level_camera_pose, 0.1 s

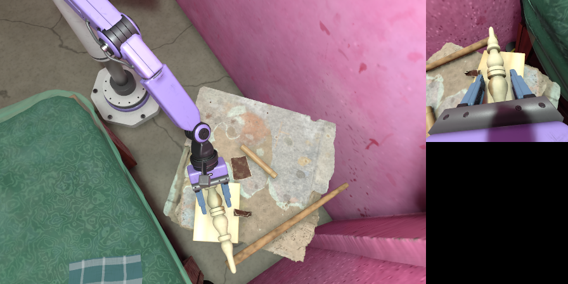R 16 894 68, 21 64 -74, -96 0 -27, 56. Camera 1639, 1 97 26, 100 -1 0
R504724267521564426404500473056

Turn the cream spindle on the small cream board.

R504723267521564426404500473016
